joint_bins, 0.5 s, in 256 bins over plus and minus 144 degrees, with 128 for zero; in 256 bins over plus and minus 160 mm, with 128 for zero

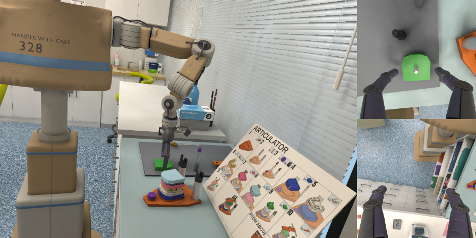R joints 142 28 -98 117 -84 49 88, 285 -196 424, 0 0 -100, 0 100 0, 126, tips 0 -74 146, 0 74 147. L joints 86 71 -125 118 -55 -18 -61, 242 418 43, 0 0 -100, 98 -21 0, 80, tips 0 49 146, 0 -48 147. Torso joints 674. Base. Camera 1106 102 509, -88 36 -30, 33 93 15

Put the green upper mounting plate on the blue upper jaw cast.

128 128 128 128 128 128 128 255 128 128 128 128 128 128 123 127 130 126 130 127 126 161 128 128 128 128 128 128 127 128 128 128
